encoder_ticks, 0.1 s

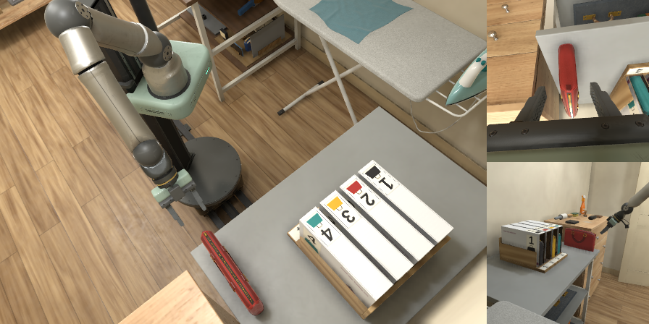R joints 98 32 40 119 -24 4 -8, 326 -477 168, 47 -36 -81, 60 80 0, 65. Torso joints 545. Base. Camera 714 -774 1142, -26 44 -86, 95 29 -13
3168,2408,2501,3405,1775,2089,1957,65,545,0,0,2048

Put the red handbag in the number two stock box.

3127,2427,2467,3381,1775,2085,1962,65,545,0,0,2048
